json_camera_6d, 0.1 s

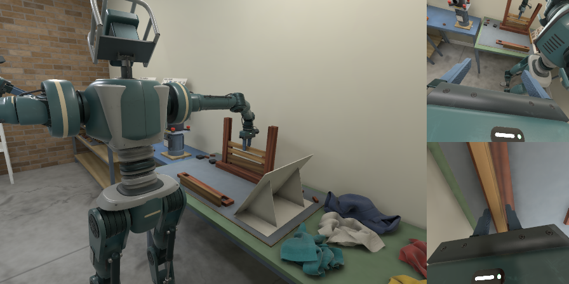R 217 42 1474, -3 96 27, -73 16 -66, 33. L -727 -178 900, 64 37 67, 64 23 -73, 110. Base. Camera 620, 3 -96 -26
{"right": {"position": [0.217, 0.042, 1.474], "rotation": [0.681, 0.219, -0.698, -0.731, 0.160, -0.663], "gripper": 0.033}, "left": {"position": [-0.727, -0.178, 0.900], "rotation": [0.428, -0.899, 0.090, 0.638, 0.230, -0.735], "gripper": 0.110}, "base": [0.000, 0.000, 0.000]}

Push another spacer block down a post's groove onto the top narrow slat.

{"right": {"position": [0.217, 0.042, 1.474], "rotation": [0.682, 0.217, -0.699, -0.731, 0.160, -0.663], "gripper": 0.035}, "left": {"position": [-0.727, -0.178, 0.900], "rotation": [0.428, -0.899, 0.090, 0.638, 0.230, -0.735], "gripper": 0.110}, "base": [0.000, 0.000, 0.000]}
